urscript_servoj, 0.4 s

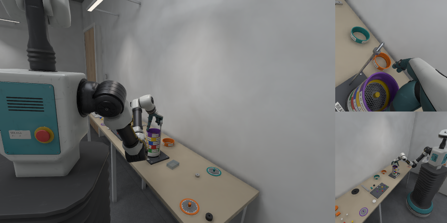R joints 24 15 107 -8 -101 34, 499 -364 215, 1 1 -100, 77 -64 0, 96, tips 17 -19 120, 22 113 121, 4 113 125, -11 43 56, -22 42 51. Torso joints 405. Base. Camera -533 -301 609, 96 -14 -26, -12 -99 7
servoj([0.4260, 0.2561, 1.8705, -0.1406, -1.7593, 0.5968])
rq_move(0)
set_thumb([0.017, -0.019, 0.120])
set_index([0.022, 0.113, 0.121])
set_middle([0.004, 0.113, 0.125])
set_ring([-0.011, 0.043, 0.056])
set_little([-0.022, 0.042, 0.051])
set_torso([0.405])
set_base([0.000, 0.000, 0.0000])

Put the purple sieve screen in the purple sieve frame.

servoj([0.4953, 0.2568, 1.7609, -0.1454, -1.7226, 0.5982])
rq_move(48)
set_thumb([0.015, -0.001, 0.124])
set_index([0.023, 0.089, 0.125])
set_middle([0.006, 0.094, 0.126])
set_ring([-0.010, 0.040, 0.066])
set_little([-0.021, 0.039, 0.060])
set_base([0.000, 0.000, 0.0001])
